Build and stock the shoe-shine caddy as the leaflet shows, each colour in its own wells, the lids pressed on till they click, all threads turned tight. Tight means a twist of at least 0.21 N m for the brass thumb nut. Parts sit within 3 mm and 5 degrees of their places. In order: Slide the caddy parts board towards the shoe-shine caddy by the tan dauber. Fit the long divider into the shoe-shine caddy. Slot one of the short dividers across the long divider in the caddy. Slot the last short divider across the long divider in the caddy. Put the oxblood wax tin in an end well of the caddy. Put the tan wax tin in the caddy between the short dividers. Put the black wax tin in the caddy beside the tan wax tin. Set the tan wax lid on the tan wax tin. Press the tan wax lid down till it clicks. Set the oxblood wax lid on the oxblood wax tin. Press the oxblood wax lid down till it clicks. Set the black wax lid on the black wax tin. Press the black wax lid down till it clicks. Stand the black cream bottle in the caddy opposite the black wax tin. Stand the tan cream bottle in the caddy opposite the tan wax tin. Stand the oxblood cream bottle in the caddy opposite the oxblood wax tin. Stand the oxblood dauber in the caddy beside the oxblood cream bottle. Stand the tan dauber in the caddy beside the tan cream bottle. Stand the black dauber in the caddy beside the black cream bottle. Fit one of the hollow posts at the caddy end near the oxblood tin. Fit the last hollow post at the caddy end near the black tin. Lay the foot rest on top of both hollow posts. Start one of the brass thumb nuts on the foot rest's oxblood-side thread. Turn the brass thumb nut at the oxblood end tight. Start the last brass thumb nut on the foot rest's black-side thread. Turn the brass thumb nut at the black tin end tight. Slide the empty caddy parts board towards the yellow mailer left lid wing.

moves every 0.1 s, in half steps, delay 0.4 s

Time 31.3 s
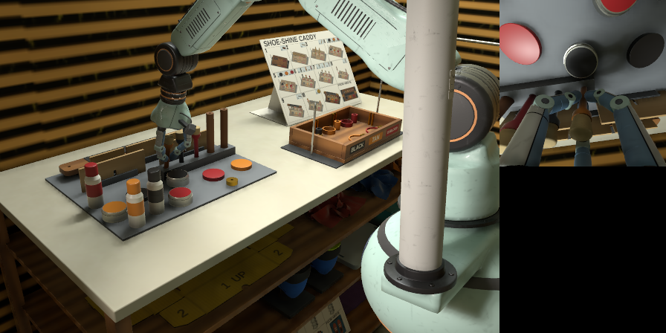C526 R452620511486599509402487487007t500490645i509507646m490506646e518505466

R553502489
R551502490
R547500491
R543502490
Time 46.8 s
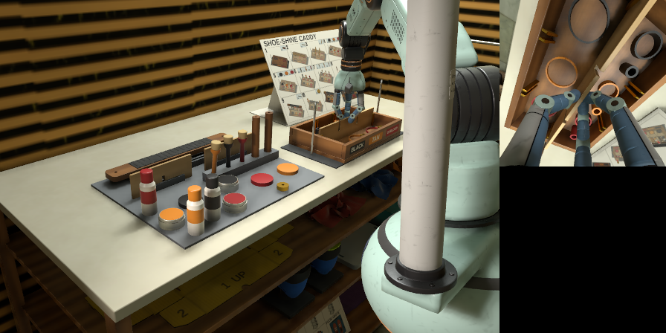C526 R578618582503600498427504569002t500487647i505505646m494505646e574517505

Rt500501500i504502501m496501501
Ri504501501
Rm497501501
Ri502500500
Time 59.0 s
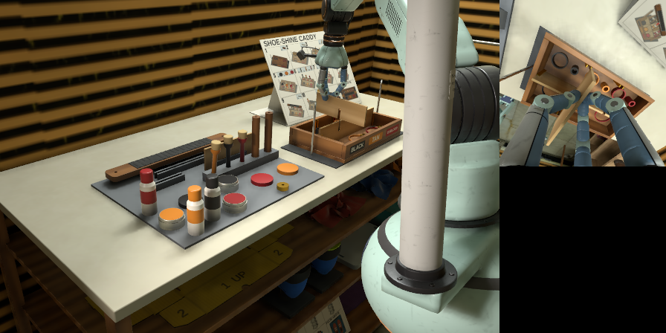C526 R562600582500600500568500573001t500488646i504504645m493504644e568508499

R500502502494500499500
R500502502494500499500
R502504500
R500508500498500500500
R500510500
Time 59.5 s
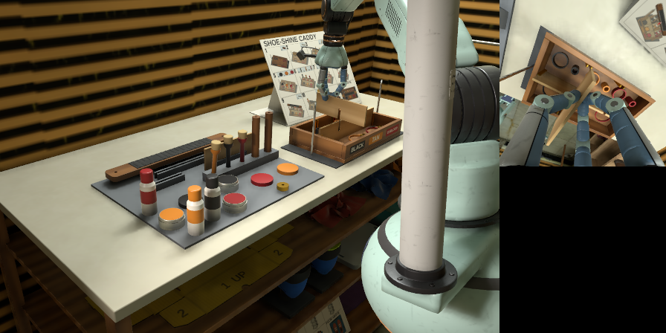C526 R562600582500600499568501573001t500488646i504504645m493504644e568509500

R500508500
R500508500
R500508500
R500508500
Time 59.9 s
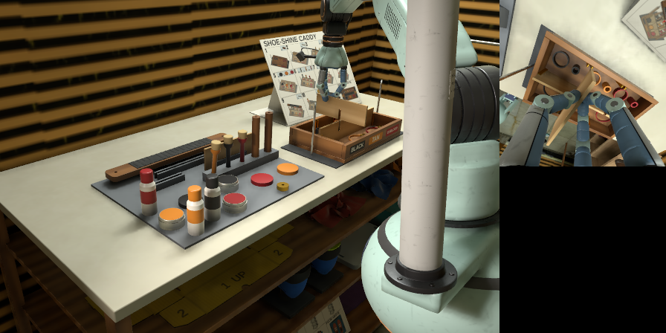C526 R562601582501600496568503573001t500488646i504504645m493504644e568512502

R500508500
R500510500
R500510500
R500512500
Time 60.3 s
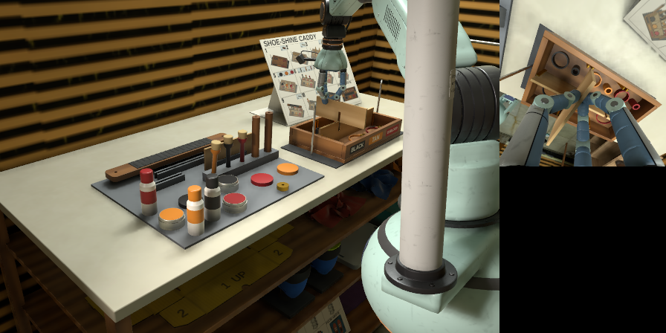C526 R562603582501600496568503573001t500488646i504504645m493504644e568513502

R500512500
R500512500
R500510500
R500510500
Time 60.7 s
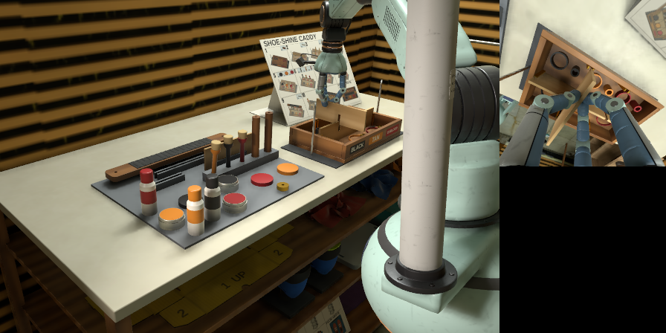C526 R562605582501600496568503573001t500488646i504504645m493504644e568514502

R500512500
R500512500
R500510500
R500510500
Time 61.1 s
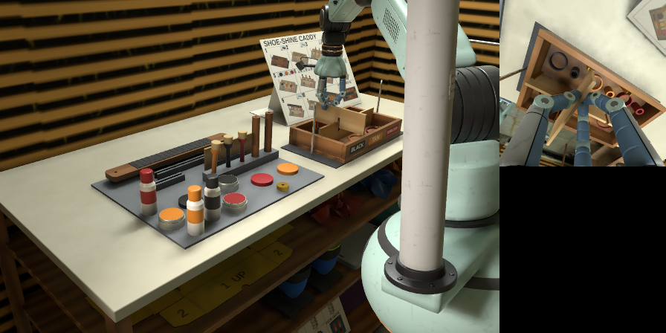C526 R562608582501600496568503573001t500488646i504504645m493504644e568515503

R500510500
R500510500
R500512500
R500512500
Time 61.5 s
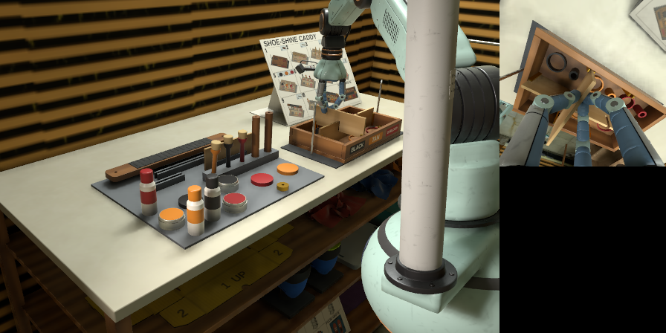C526 R562610582501600496568503573001t500488646i504504645m493504644e568516503

R500512500
R500510500
R500510500
R500512500
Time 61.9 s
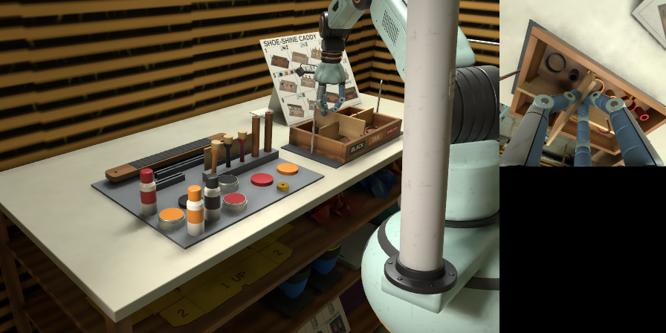C526 R562613582501600496568503573001t500488646i504504645m493504644e568517504

R500512500
R500510500
R500506500
R500504500t500511495i488492492m511493493
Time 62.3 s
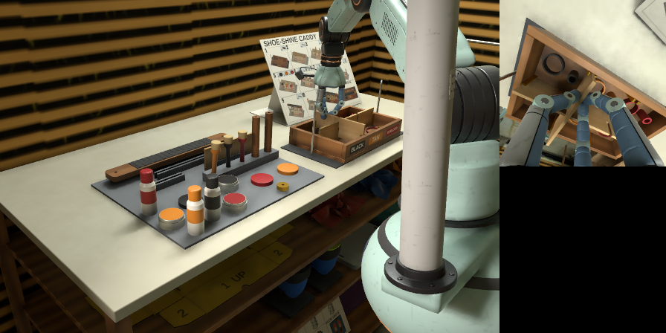C526 R562615582501600496568503573001t500488646i504504645m493504644e568518505

Rt500501500i499500500m501500500
Rt500498500i502501500m498501500
Rt500497500i503502500m498501500
Ri502501499
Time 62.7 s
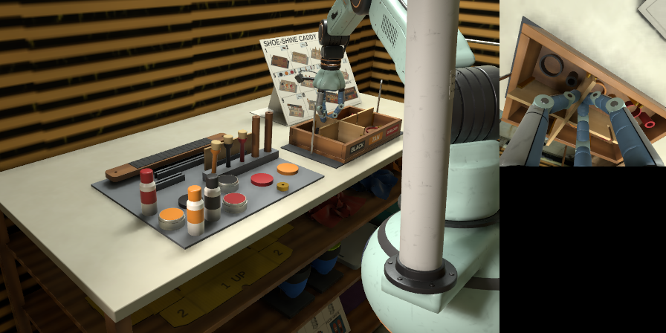C526 R562617582501600496568503573001t500488646i504504645m493504644e568519505

hold
hold
hold
Rt500501499
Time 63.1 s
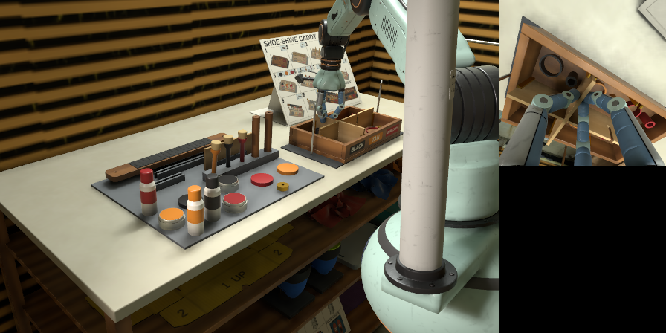C526 R562618582501600496568503573006t500485647i506506646m491506645e568519505

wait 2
R500486500t500501500
R500470500
R500452500
R500442500i505502500m498501500
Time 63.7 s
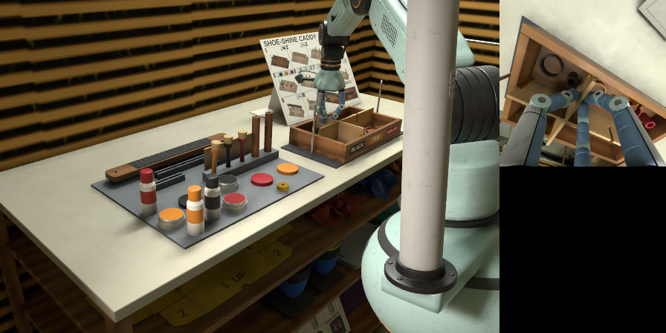C526 R562618582501600496568503573008t500485646i507507645m491506645e568520505

R500438500t500499501i506501501m497501501
R500436500m496501501
R500442500t500498500m497501501
R500454500t500499500i502500501m498501501
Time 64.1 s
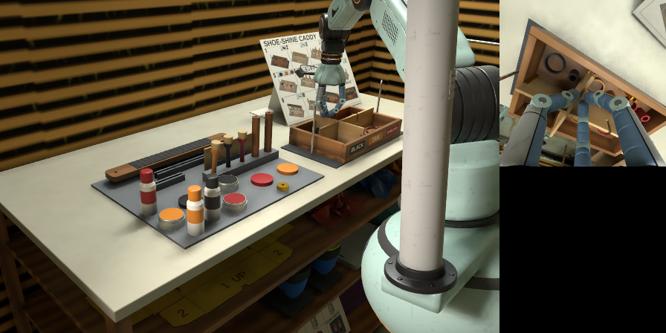C526 R562612582501600496568503573007t500486646i507507645m491506645e568516504

R500464500
R500474500
R500486500
hold
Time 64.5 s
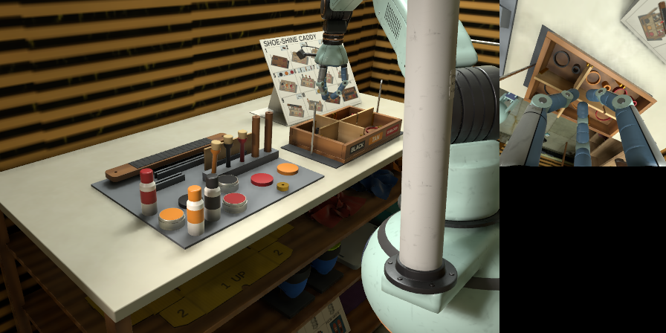C526 R562598582501600496568502573013t500485647i512508646m488507646e568511501

hold
hold
B500498500
B500493500
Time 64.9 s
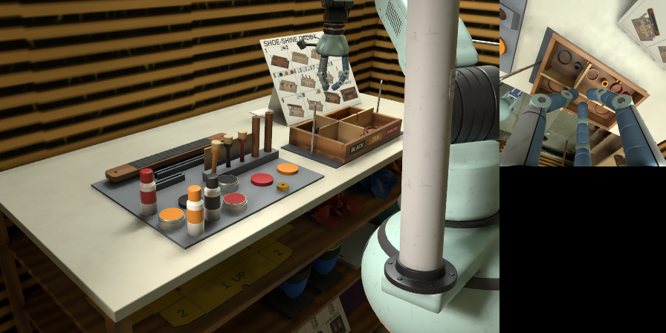C526 R562592582501600496568503573015t500484647i513508647m487508646e568509500

B500486500
B500481500
B501477500
B501473500
B501470500
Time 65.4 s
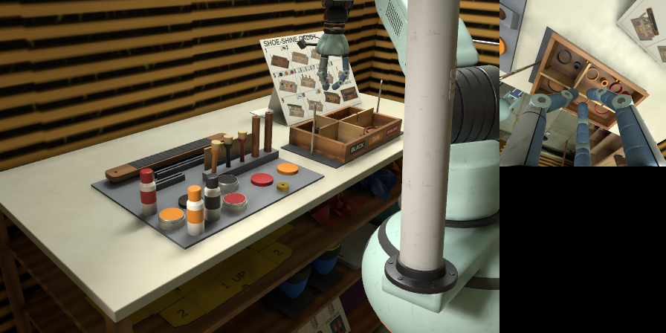C526 R562592583501600496568502573015t500484647i513508647m487508646e569509501

R502500500 B500466499
B500465499
B501464500
B501464500
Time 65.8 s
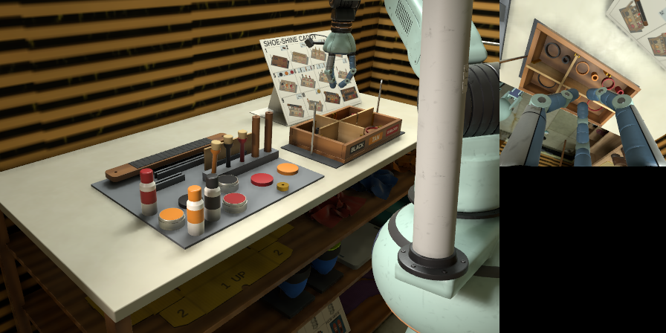C526 R569592590501600496568503573015t500484647i513508647m487508646e576509508

B501465500
B501467500
B500469500
B500473499
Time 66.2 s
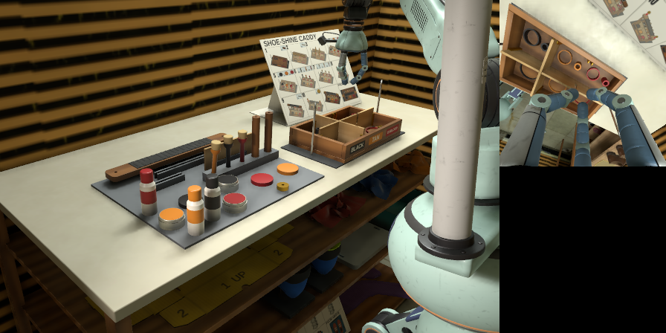C526 R581592601501600496569503573015t500484647i513508647m487508646e587509519

B500477499
B501481500
B501486500
B500491500
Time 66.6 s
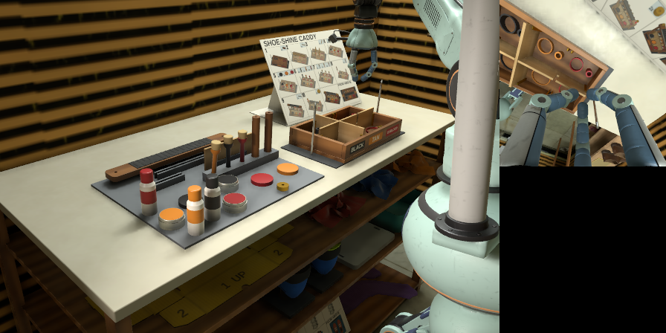C526 R591592612501600496569503573015t500484647i513508647m487508646e597509529

hold
hold
hold
hold
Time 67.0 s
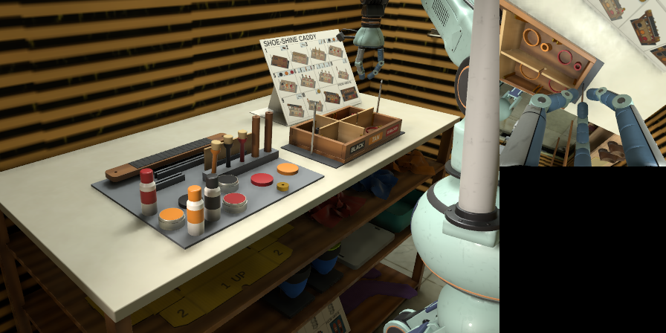C526 R597592618500600496569503573015t500484647i513508647m487508646e603509536

hold
hold
hold
R488494491500498500500t500496500i504502500m496502500
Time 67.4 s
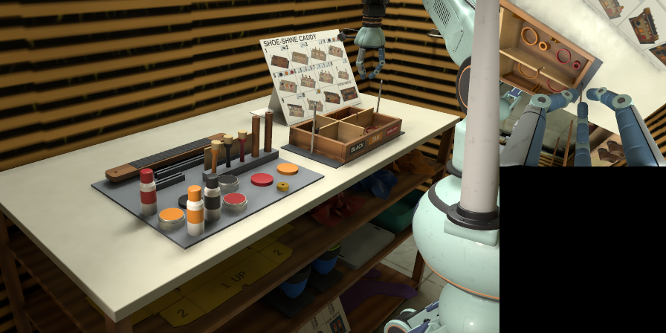C526 R597592618501600496569503573015t500484647i513508647m487508646e604509536

R473490480
R458492467500494500500
R445500458500492500500i502501500
R433506449502490500500
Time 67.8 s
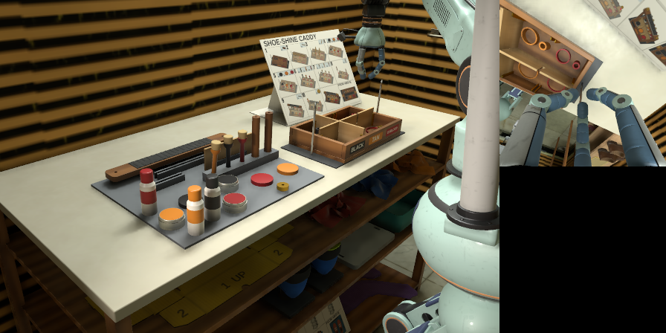C526 R598592618501600496569503573015t500484647i513508647m487508646e604509536

R424510441502488500500
R417510436500488500500
R417510438500488500500
R415512438500488500500
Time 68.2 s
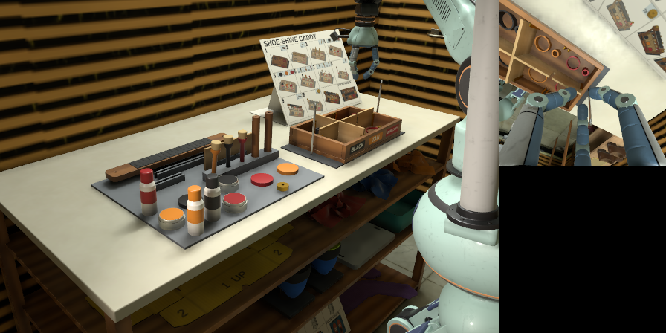C526 R591591613501600496566503575023t500480647i517509647m483510646e600503531

R417512436500488500500
R417510436500488502500
R415512436500488502500
R415512438500488500500
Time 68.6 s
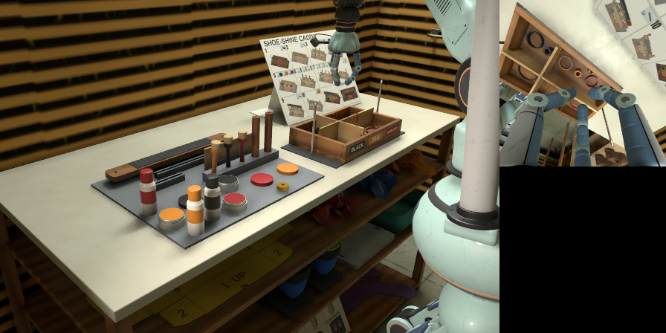C526 R574593600501600497560501580024t500480647i517510647m483510646e592496523

R417512436500488500500
R415512436500488502500
R417510438500488502500
R417510438500488502500
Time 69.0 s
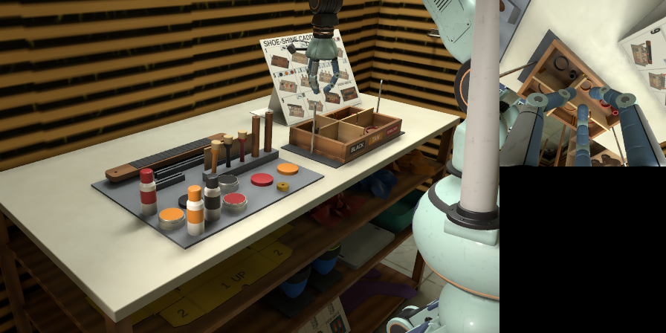C526 R553596584501600498551501586024t500480647i517510647m483510646e584492516

R415512436500488500500
R417512436502488500500
R417512436502488502500
R419512438500488502500
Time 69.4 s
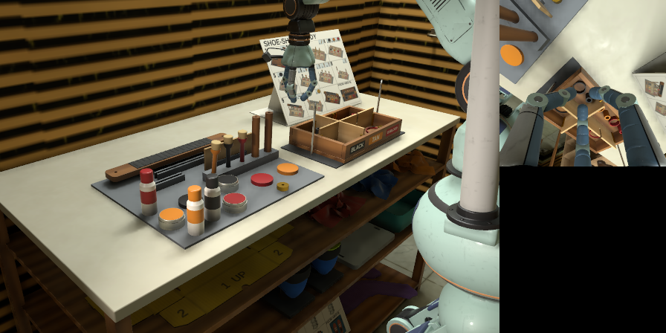C526 R534598571501600499543501591024t500480647i517510647m483510646e576491510

R424514443500488502500
R433520449500490502500
R445526458500492500500
R461532472500492500500
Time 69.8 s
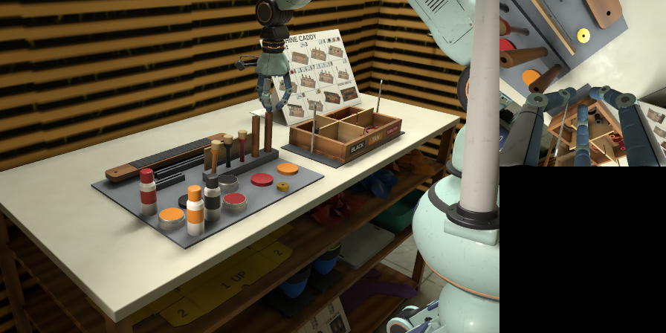C526 R518601558502600500535500594024t500480647i517510647m483510646e568493504

R477536483500494502500
R489530494
R496522497
R498512500
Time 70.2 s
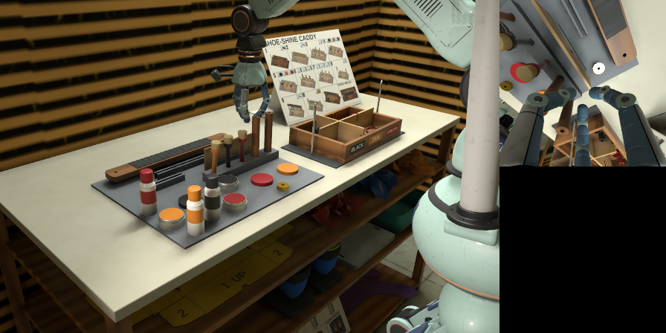C526 R502605546501600500527500596024t500480647i517510647m483510646e560497501

hold
hold
hold
hold
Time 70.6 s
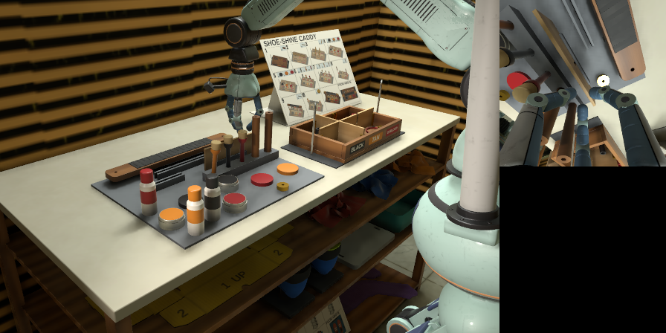C526 R497611543501600500524500597024t500480647i517510647m483510646e556501501

R500510500
R500522500
R500526502
R500526502
R500520500
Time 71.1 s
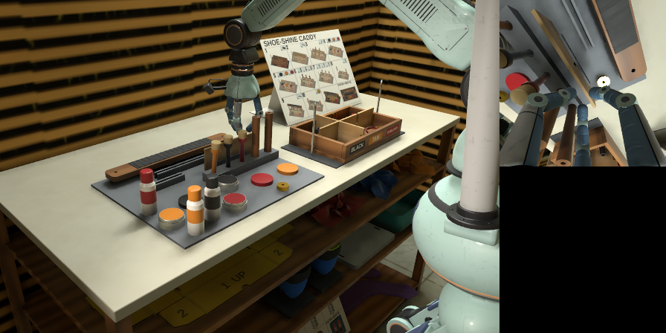C526 R497612543500600500524500597024t500480647i517510647m483510646e556501501

R500514500
R500508500
hold
hold
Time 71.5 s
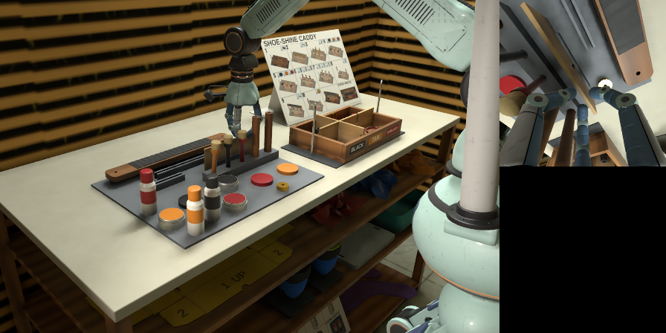C526 R497618543501600500524500597024t500480647i517510647m483510646e555504502

Rt500505500i496498500m504498500
hold
Rt500505500i496498500m504498500
Rt500505500i495498500m504498500
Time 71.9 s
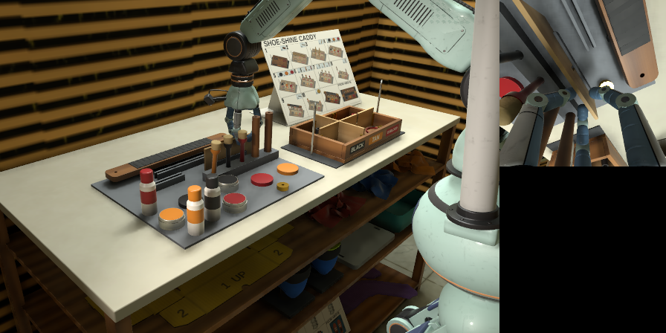C526 R497620543501600500524500597024t500480647i517510647m483510646e554505503

Rt500505500i495498500m504498500
Rt500505500i495497500m504498500
Rt500500499i500499500m505497500
Rt500499500m505497500
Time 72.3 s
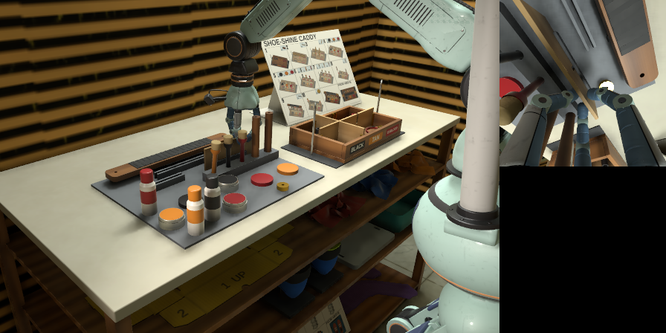C526 R497620543500600500524500597015t500485647i514508647m486508647e554505503

R500500500m505497500
Rm506497499
Rt500507497i488494494m510495494
Rt500515492i478488487m519490486
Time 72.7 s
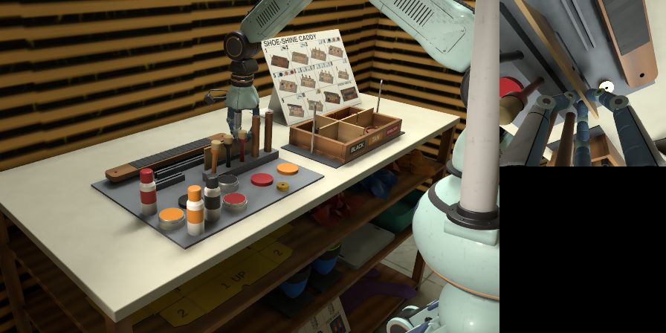C526 R497620543500600500524500597009t500489647i512507648m489506647e554504503

Rt500520487i471484479m525487478
Rm524489480
Rt500518489m524489481
hold
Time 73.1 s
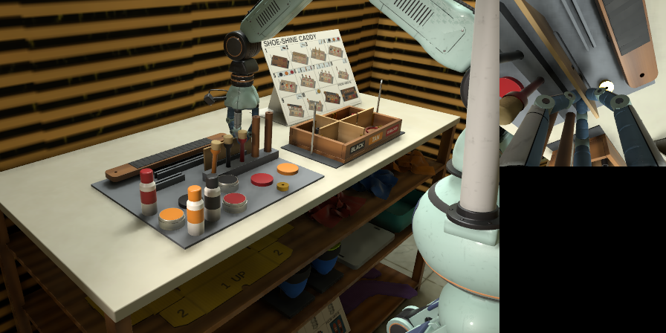C526 R497620543500600500524500597004t500490646i512506647m494501646e554504503

hold
R500482500
R500462500
R504446501
R508432502500504500500
R521424508500518500500
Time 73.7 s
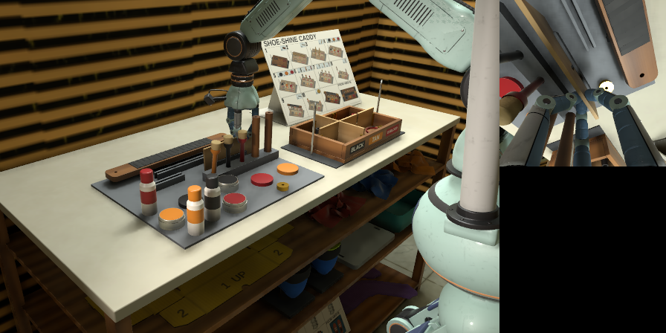C526 R497620543500600500524500597001t500492645i511505647m495501645e554504503

R534424513500530500500
R551436521500536498500
R564452525500536498500i478488483
R574466529498536500500
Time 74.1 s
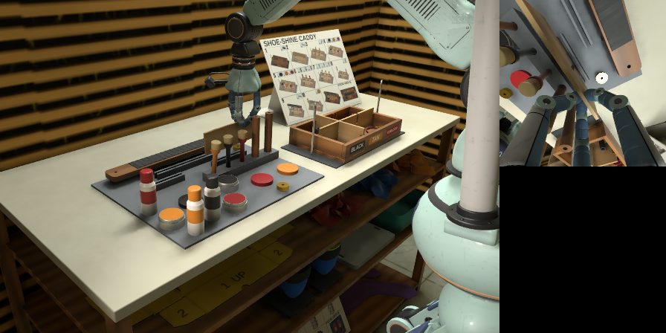C526 R498606543500600500527500596001t500492645i511505647m495501645e558499500

R577476532498534500500t500500502i499500502m501500501
R551488521500522500500
Rt500501502m501500501
Rt500505500i496498500
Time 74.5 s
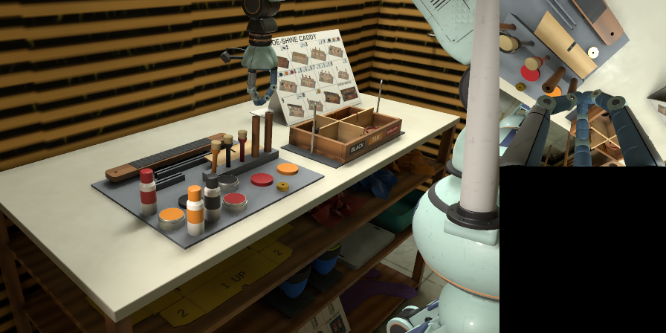C526 R510593548500600501551499586000t500493644i506503644m496502645e567489499

R498500500500500500500t500506497i491496495m509495495
R497506504496500501500t500502497i495497496m506497496
R492514509489502504500t500492498i505503498m496503498
R489524514481504504500t500486499i514508499m486509499
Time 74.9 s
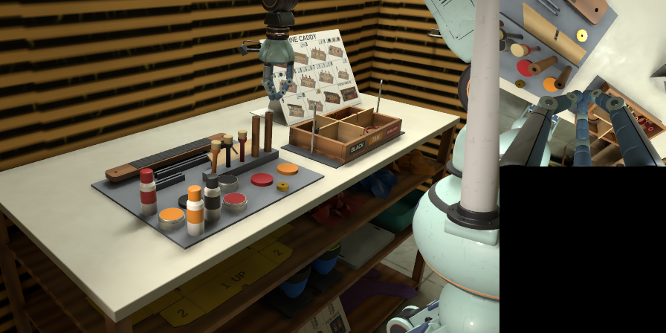C526 R519591552500600500562500578000t500491647i507504647m494503647e573485499

R489532516476504505500t500484500i515510500m484510500
R489536514474504505500t500488501
R489536512474504507500
R489536512474504507500
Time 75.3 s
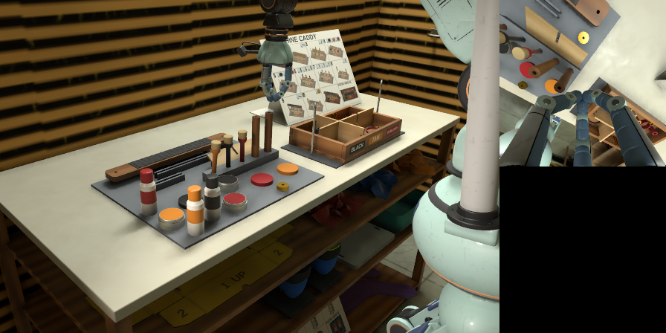C526 R518593553498600494563505577003t500488646i508504646m493504646e572487501

R489536512474504507500
R489538512474504507500
R489536512474504507500
R489536512474504509500
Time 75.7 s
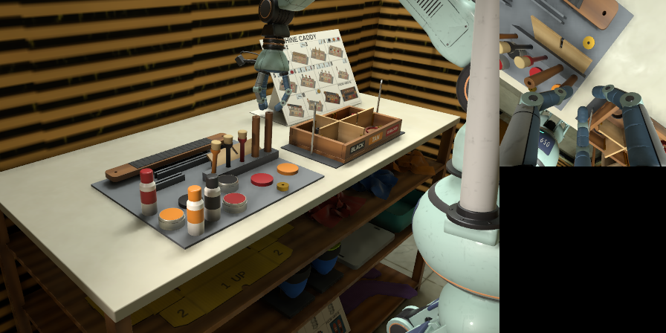C526 R515601555494597475565523573035t500474647i522513646m478513647e569497510

R491536512474504509500
R491536512474506509500
R489538512476506507500
R490538510478504508500
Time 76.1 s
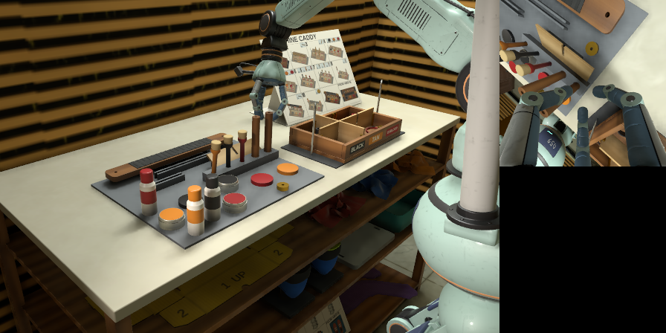C526 R513608557488589457565540564036t500474647i522513646m478513647e566510520

R490536510480504508500
R492530509487502505500
R493522507
R495512503
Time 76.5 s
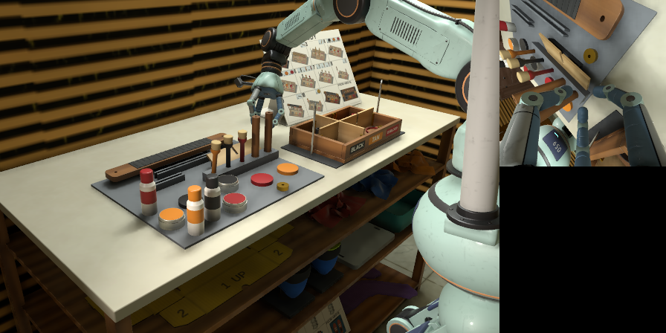C526 R511615559482580443565553554036t500474647i522513646m478513647e565527529

hold
hold
hold
hold
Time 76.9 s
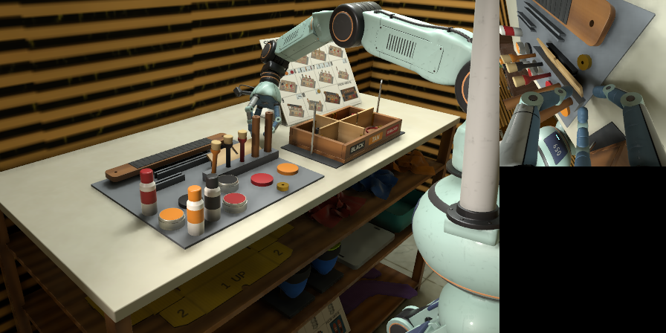C526 R509622561478573436563561548036t500474647i522513646m478513647e565542533

R497506493
R495512485
R492514478498500502500
R491514476
R491512476
R491508474
